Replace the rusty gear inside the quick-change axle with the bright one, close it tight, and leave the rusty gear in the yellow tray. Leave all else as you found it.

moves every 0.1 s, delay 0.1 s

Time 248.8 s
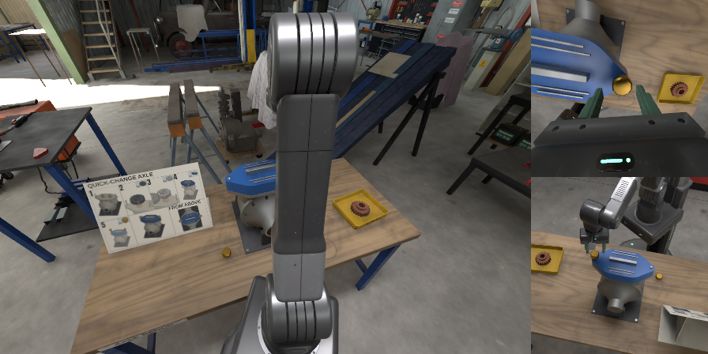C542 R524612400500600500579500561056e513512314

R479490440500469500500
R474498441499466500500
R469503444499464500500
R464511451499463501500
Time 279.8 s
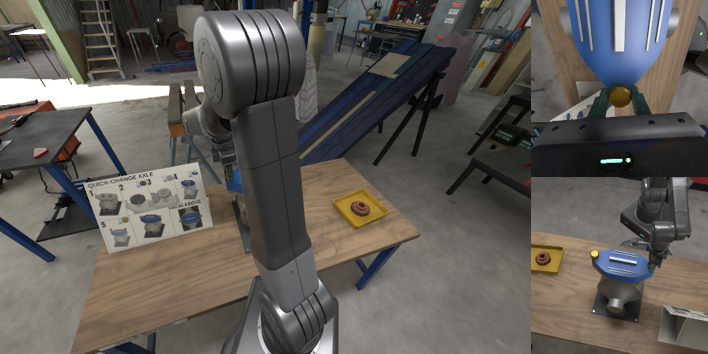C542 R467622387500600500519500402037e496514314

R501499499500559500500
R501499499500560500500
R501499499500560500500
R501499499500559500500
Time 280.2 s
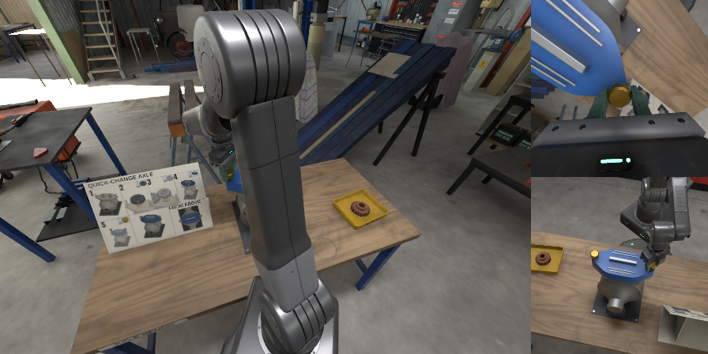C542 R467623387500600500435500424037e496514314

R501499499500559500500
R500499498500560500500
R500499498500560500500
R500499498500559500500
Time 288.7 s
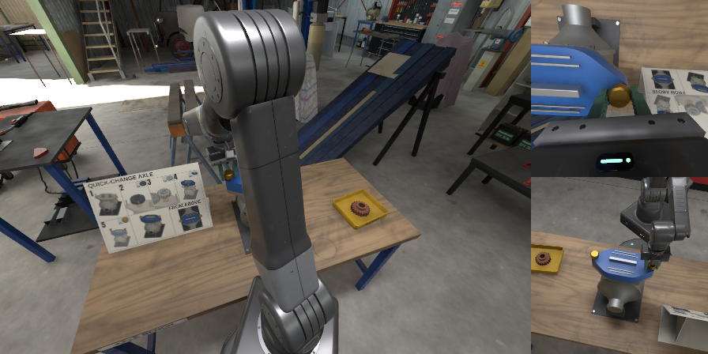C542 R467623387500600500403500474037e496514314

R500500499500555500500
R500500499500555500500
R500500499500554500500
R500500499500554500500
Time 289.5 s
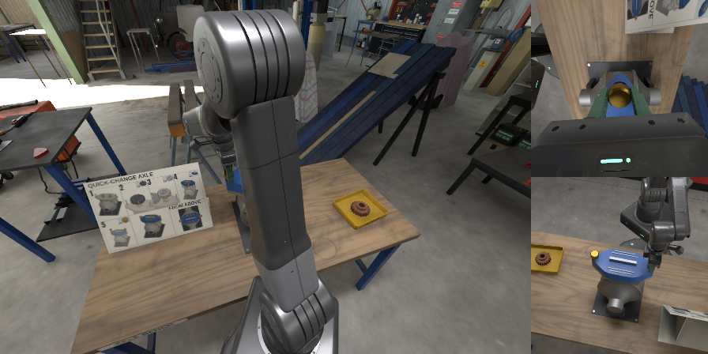C542 R467623387500600500480500598037e496515314

R500500499500532500500
R500500499500528500500
R499500499500527500500
R499499499500527500500
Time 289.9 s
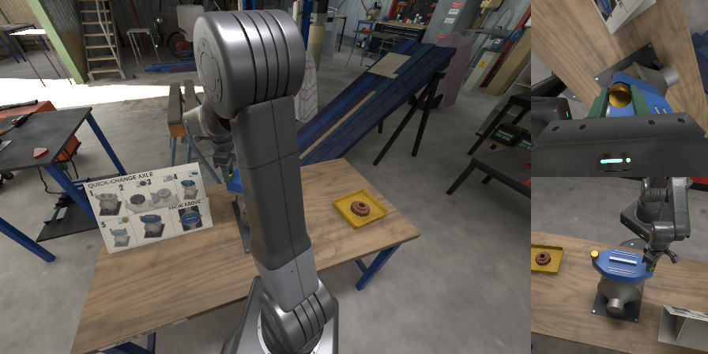C542 R467623387500600500524500597037e496515315

R500499499500526500500
R500499499500517501500
R501499499500508501500
hold
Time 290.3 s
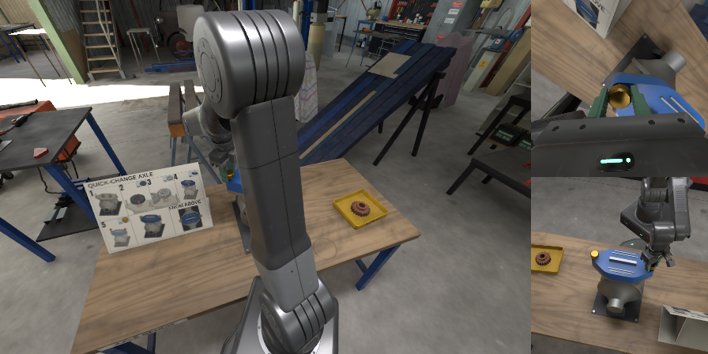C542 R467623387500600500545500589037e496515314

hold
R501500498500502500533
hold
hold
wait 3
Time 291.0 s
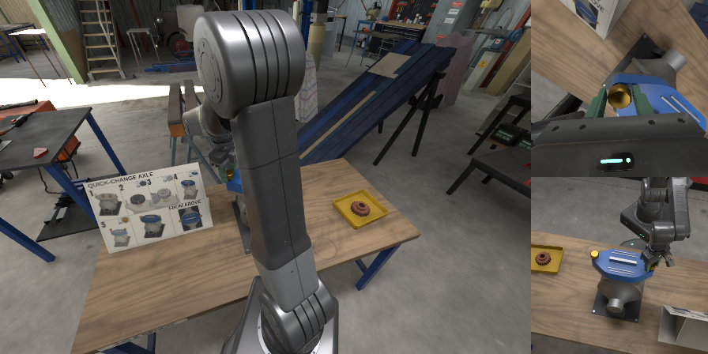C542 R467623387500600500546500589064e496515314

R501499500
hold
R501492499
R501481499
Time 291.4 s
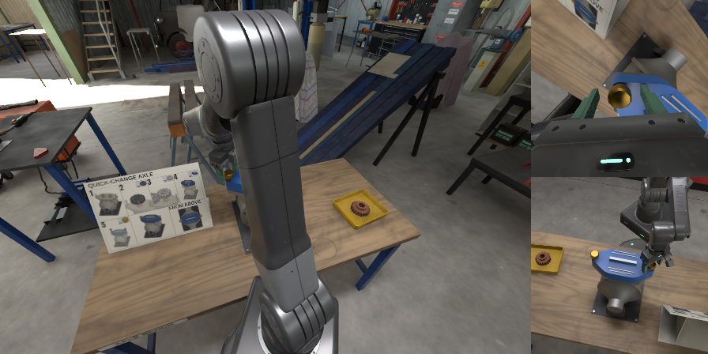C542 R467622387500600500547500589070e496514314

R502468498
R503458496
R506454491
R510457485
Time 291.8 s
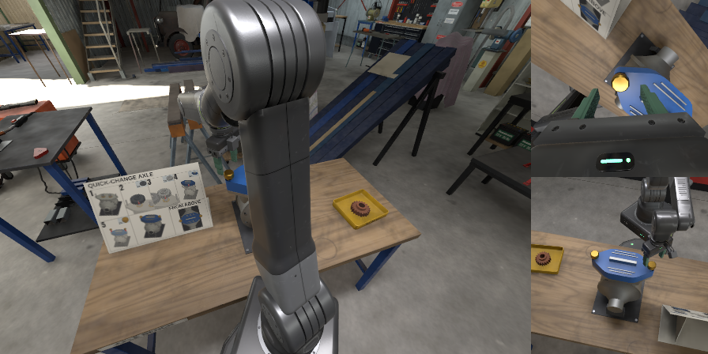C542 R468605385500600500547500589070e501511306

R512464482
R511473483
R508483489
R504493495
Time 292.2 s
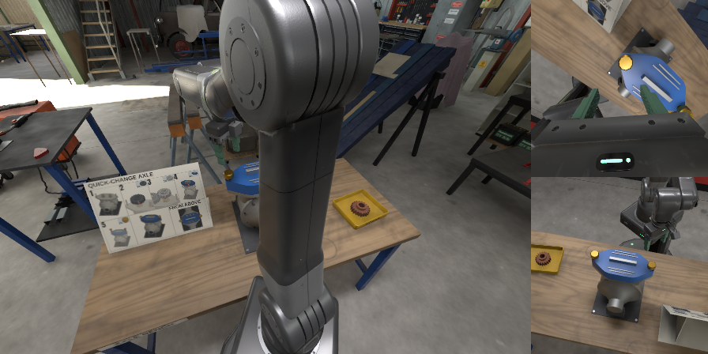C542 R472593379500600500546500589070e507509297

hold
hold
hold
hold
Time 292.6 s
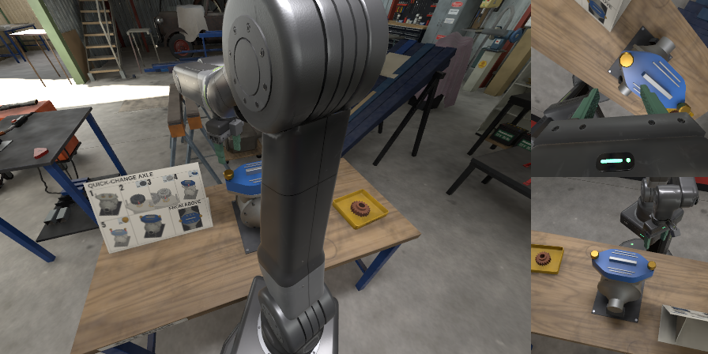C542 R473593379500600500546500589070e507509297

hold
hold
hold
hold
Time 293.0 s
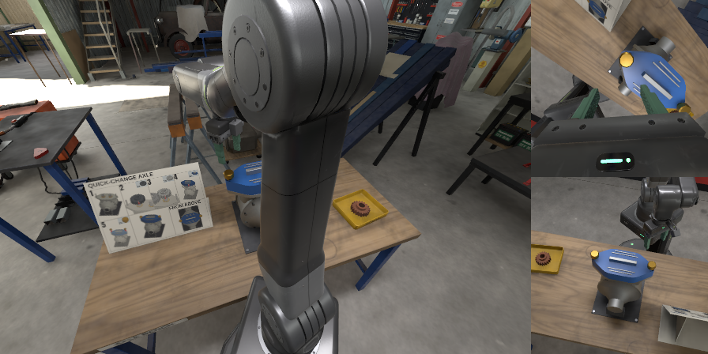C542 R473593379500600500546500589070e507509297

hold
hold
hold
hold
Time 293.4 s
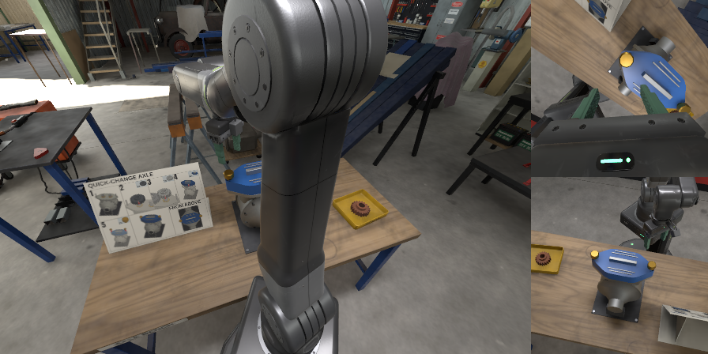C542 R473593379500600500546500589070e507509297

done
